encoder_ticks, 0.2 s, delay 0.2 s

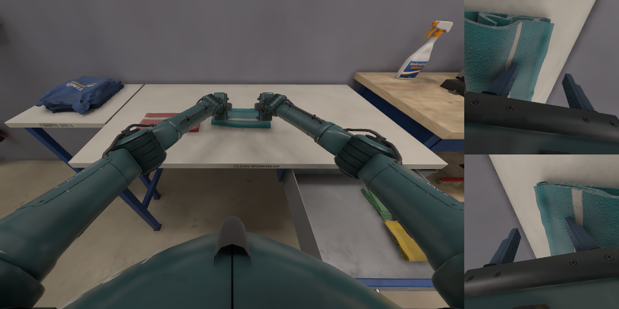R joints 71 14 -71 46 34 -36 -45, 786 -130 879, 84 11 -52, -53 2 -85, 75. L joints 73 -2 -70 28 38 -29 -52, 791 28 877, 83 -21 -52, 53 0 85, 74. Torso joints 327. Base. Head 0 46. Camera 110 0 1256, 70 0 -72, 0 -100 0
2857,2207,1243,2574,2430,1641,1536,75,2884,2023,1250,2368,2485,1716,1458,74,327,0,0,2048,2048,2569

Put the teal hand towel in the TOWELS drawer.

2841,2237,1246,2642,2398,1613,1573,75,2863,2073,1242,2480,2425,1673,1535,74,326,0,0,2048,2047,2569
